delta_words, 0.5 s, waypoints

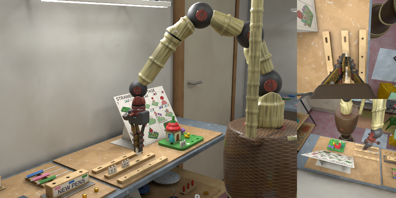R -49 556 1485, 0 100 0, 78 0 -63, 5. Base. Camera 645, 0 21 98, 100 1 0

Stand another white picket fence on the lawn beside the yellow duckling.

R right 116 up 35 away 104 tipaway 0 close 5 B500500500
